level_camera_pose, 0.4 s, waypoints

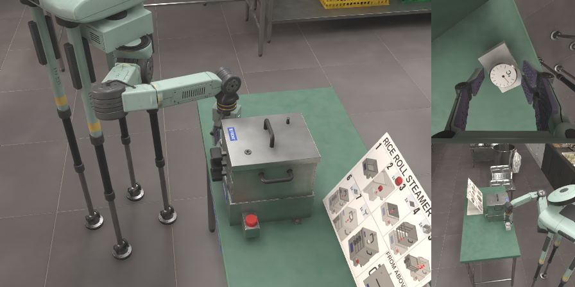R 24 1060 1237, 0 100 0, -92 0 38, 62. Base. Camera 1125, -1 65 76, 100 1 0
R506765559500600500408500538062 B500500500

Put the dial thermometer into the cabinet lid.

R506765559500600500407500538022
